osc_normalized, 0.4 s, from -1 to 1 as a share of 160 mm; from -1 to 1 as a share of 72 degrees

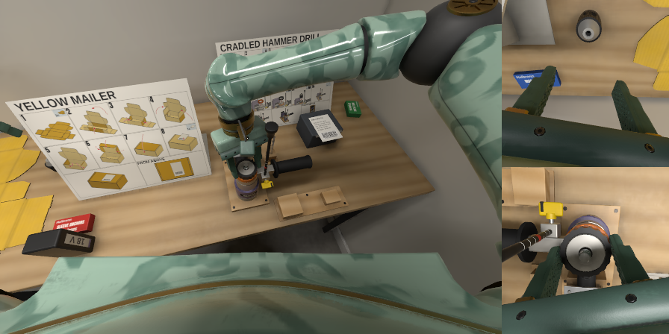R 348 9 160, -21 -11 -97, -46 89 0, 55. L 447 654 190, 24 -2 -97, 5 100 -1, 67. Base. Camera 115 0 553, 51 -1 -86, -1 -100 0

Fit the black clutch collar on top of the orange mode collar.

[0.007, 0.028, 0.006, 0.000, 0.000, 0.000, 0.19, 0.000, 0.000, 0.000, 0.000, 0.000, 0.000, -0.21, -0.001, 0.000, -0.001]
